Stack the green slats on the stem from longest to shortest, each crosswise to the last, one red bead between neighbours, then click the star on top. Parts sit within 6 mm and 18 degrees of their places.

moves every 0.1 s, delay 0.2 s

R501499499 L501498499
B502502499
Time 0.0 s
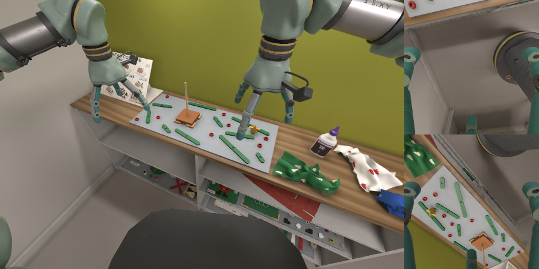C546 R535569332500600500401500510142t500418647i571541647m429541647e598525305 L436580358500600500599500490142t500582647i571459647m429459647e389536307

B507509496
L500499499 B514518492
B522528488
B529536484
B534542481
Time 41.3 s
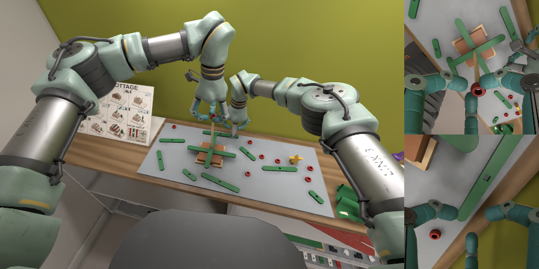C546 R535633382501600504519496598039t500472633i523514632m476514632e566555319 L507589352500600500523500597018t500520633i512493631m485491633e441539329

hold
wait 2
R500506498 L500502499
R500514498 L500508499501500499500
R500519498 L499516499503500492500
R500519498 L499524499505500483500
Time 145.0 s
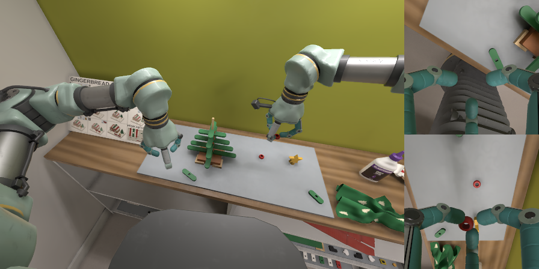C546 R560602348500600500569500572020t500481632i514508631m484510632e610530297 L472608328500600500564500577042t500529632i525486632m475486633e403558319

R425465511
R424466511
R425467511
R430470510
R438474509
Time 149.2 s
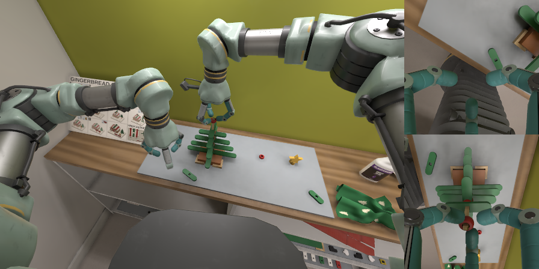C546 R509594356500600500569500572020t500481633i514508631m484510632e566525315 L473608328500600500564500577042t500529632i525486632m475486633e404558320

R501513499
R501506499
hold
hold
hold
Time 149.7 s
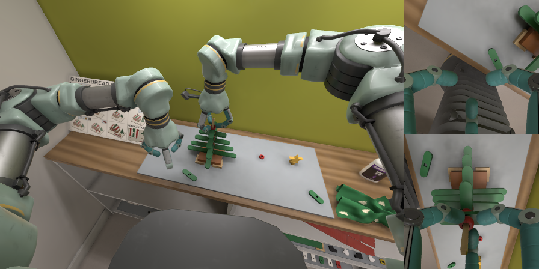C546 R509601356500600500569500572020t500481633i514508631m484510631e567530316 L473608328500600500564500577042t500529632i525486632m475486633e404558320

hold
R501500499t500501500m501498500 L506497499t500499500
Rt500501500m501500500 L512497498
Rt500498500i501501500m499501500 L519507491
R501499499t500497500i503502500m497502500 L525521485
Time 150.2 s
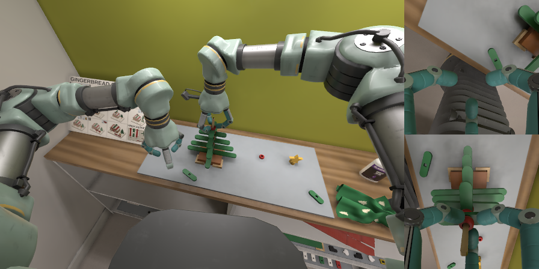C546 R509601356500600500569500572020t500481633i514508631m484510632e567530316 L473608328500600500564500577041t500529632i525486632m475486633e404558320

R500495503t500495500i504502500m496502500 L529539486
R498489508t500493500i507504501m494503500 L531550493
R494478519500503500500t500495500m496502500 L528553504
R493470528500507500500i505503501 L523550513e521535502
R499467534500517500500m498500501 L515540512e514530499
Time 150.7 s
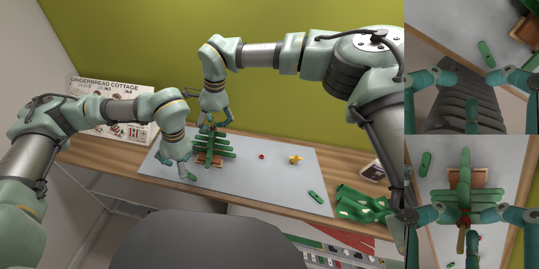C546 R509600357500600500569500572032t500475633i519511632m479513632e566530316 L483619325500600500564501577041t500528632i525486632m475486633e412565323

R510471533500526500500 L508529508
R531488519500534500500 L503516503
R549507502501539500500 L502507500
R562523487501542500500
R567532479500543500500
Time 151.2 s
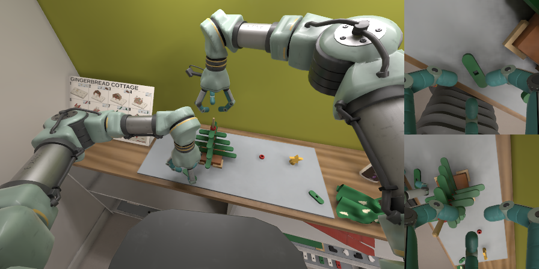C546 R512591368500600499586500550037t500473633i523513632m477513633e558527316 L488633329500600499564501577041t500528632i525486632m475486633e419575323

R567536476500543500500
R565539475500543500500
R563541476500542500500
R561544477500540500500
R559547478500533500500
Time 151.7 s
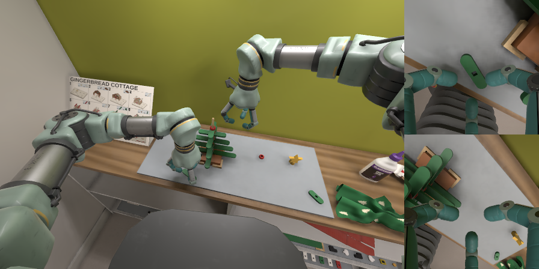C546 R537604362500600500600500496037t500473633i523513632m477513633e583531313 L488633329500600500564500577041t500528632i525486632m475486633e418576323

R557549479500524500500 L500499499
R550549482500514500500
R541547485500507500500
R526539490
R514529494
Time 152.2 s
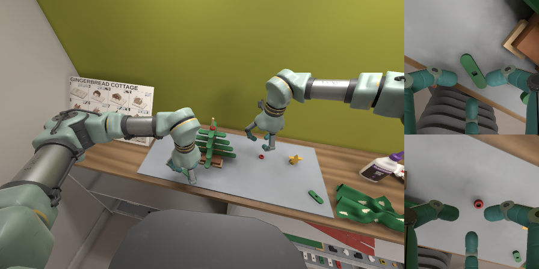C546 R559623354500600500592500460037t500473633i523513632m477513633e604542305 L488633329500600500564500577041t500528632i525486632m475486633e418576323

R505517497
hold
hold
hold
hold
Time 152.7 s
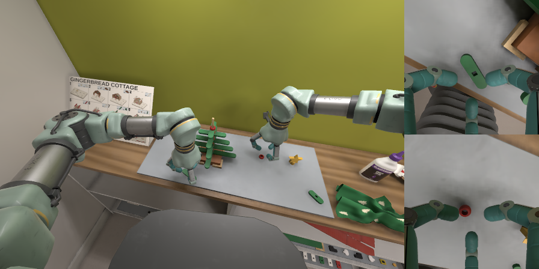C546 R564632352500600500591500458037t500473633i523513632m477513633e608549303 L488633329500600500564500577041t500528632i525486632m475486633e418576323

hold
hold
R498498499 L499499499
R497498500
hold
L499499500
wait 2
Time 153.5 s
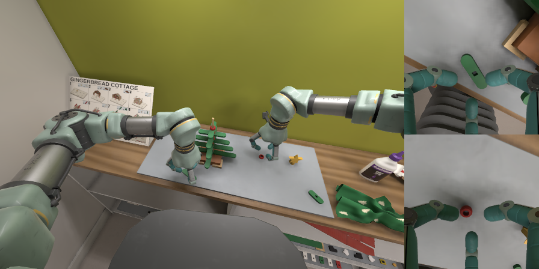C546 R563632353500600500591500459037t500473633i523513632m477513633e608549303 L488633329500600500564500577041t500528632i525486632m475486633e418576323

hold
L499506499
L499514499
L499519499
L499519499
L500515499
L500511499
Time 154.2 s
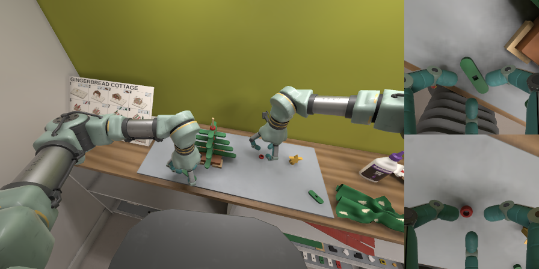C546 R563632353500600500591500459037t500473633i523513632m477513633e608549303 L487637329500600500564500577041t500528632i525486632m475486633e418578323

hold
hold
hold
L500501499t500496500i497502500m503502500
R500499499 Lt500488500i490506500m510506500
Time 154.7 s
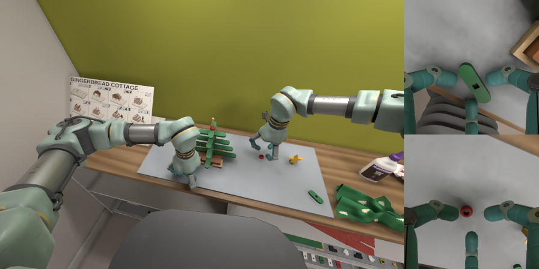C546 R563632353500600500591500459037t500473633i523513632m477513633e608549303 L487641329500600500564500577041t500528632i525486632m475486632e418580322

L501501498
Lt500501500i499500500m501500500
Lt500502499i499501498m501501498
Lt500499498i496502497m504502497
Lt500497498i495503497m505503497
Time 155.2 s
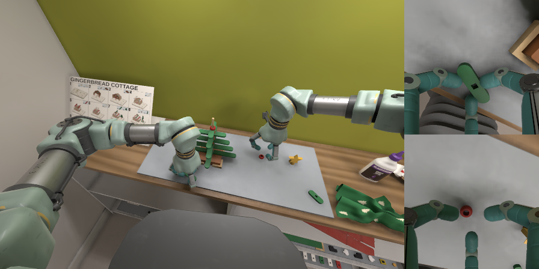C546 R563632353500600500591500459037t500473633i523513632m477513633e608549303 L488641329500600500564500577028t500522632i519489632m481489632e418580322

L499499499t500496499i494503498m506504498
L499495499500499500500t500495499i495503498
L498489499500497500500
L498478500499490501500t500494498i497504499m503504498
L499466501498482501500i496504498m504504497
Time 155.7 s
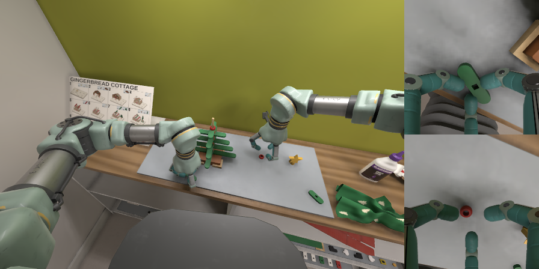C546 R563632353500600500591500459037t500473633i523513632m477513633e608549303 L488641329500600500564500577022t500521631i515490630m485490631e418581322

L502451505497474502500i497504498
L505440509496469502500
L508429515496470502500
L511423520496476502500
L514419523497484501500
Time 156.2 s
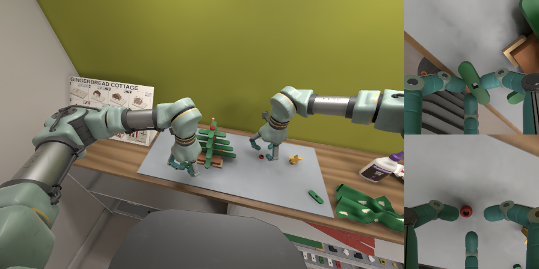C546 R563632353500600500591500459037t500473633i523513632m477513633e608549303 L488626331498600496540504592020t500520632i513490630m486490631e419574324

L518418525e527445511
L524421527
L532427528
L541441527i499504499m502505498
L545456524
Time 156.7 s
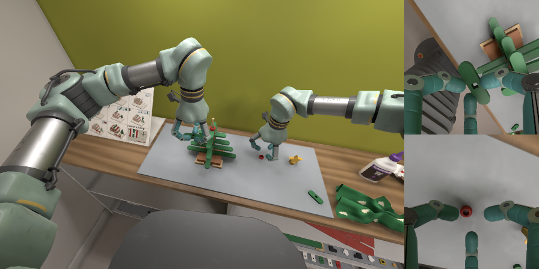C546 R563633353500600500591500459037t500473633i523513632m477513633e608549303 L495596341498600493523507597020t500520632i513490630m486490631e427554329

L538476518
L526491511
L513499505
hold
L500501500
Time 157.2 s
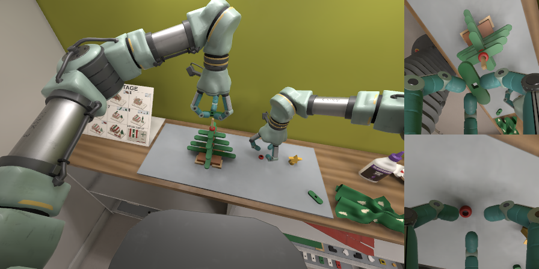C546 R563633353500600500591500459037t500473633i523513632m477513633e607549303 L509583349498600492523508597020t500521632i513490630m486490631e444540330

L499500499
hold
Li500505498m502505498
hold
hold
hold
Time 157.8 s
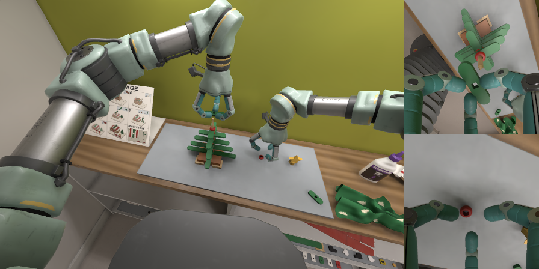C546 R563633353500600500591500459037t500473633i523513632m477513633e608549303 L509584349498600493523507597020t500521632i513490630m486490631e446540330

L498499498
hold
hold
Li501505499m501506498
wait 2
L499504503501500503500
